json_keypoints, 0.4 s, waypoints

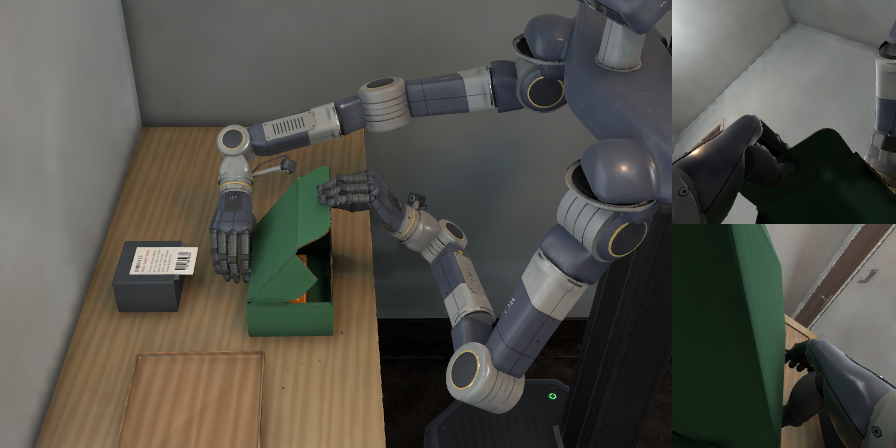R 633 -8 833, -8 37 -93, 6 93 37, 72, tips 14 3 124, 21 90 125, 4 90 125, -12 91 121, -27 92 108. L 485 -10 1001, 100 0 -5, -5 0 -100, 2, tips 15 -35 124, 21 -52 126, 4 -51 124, -13 -51 123, -28 -57 110. Base. Camera 478 1131 1830, -1 -79 -62, -100 1 0
{"right": {"points": [641.7, -52.7, 944.1, 630.0, -51.0, 816.1, 635.4, 34.5, 849.9], "thumb": [13.8, 3.2, 124.0], "index": [21.0, 90.0, 125.4], "middle": [3.7, 90.5, 125.0], "ring": [-12.4, 91.0, 121.5], "little": [-27.5, 92.3, 107.7]}, "left": {"points": [365.5, -10.5, 1007.0, 484.8, -10.0, 990.3, 485.9, -10.0, 1011.8], "thumb": [14.6, -35.2, 124.3], "index": [20.5, -52.4, 126.2], "middle": [3.8, -51.1, 124.1], "ring": [-12.6, -50.5, 122.7], "little": [-27.8, -56.6, 109.5]}, "base": [0.0, 0.0, 0.000]}

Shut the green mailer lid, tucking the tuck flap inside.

{"right": {"points": [641.9, -52.6, 943.9, 630.1, -50.9, 815.9, 635.6, 34.7, 849.7], "thumb": [16.6, 3.2, 124.0], "index": [21.1, 89.7, 125.2], "middle": [3.7, 90.6, 124.9], "ring": [-12.9, 90.4, 122.0], "little": [-27.9, 93.3, 107.9]}, "left": {"points": [362.5, -10.2, 965.4, 482.8, -9.4, 972.3, 480.0, -9.4, 992.1], "thumb": [16.9, -53.8, 117.7], "index": [20.0, -42.1, 122.5], "middle": [4.3, -50.0, 123.6], "ring": [-11.9, -45.0, 120.0], "little": [-26.9, -55.0, 109.4]}, "base": [-0.2, -0.2, 0.000]}
